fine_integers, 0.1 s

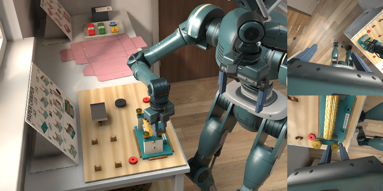R 389 -125 128, 0 1 -100, -99 13 0, 24. L 405 218 478, 0 0 -100, 0 -100 0, 110. Base. Camera 1103 657 1065, -51 -63 -58, -75 66 -4
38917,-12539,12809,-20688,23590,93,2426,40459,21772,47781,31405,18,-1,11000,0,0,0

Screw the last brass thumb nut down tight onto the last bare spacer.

38918,-12539,12809,-20688,23590,93,3926,40485,21749,47778,31409,18,-2,11000,-16,-11,-1
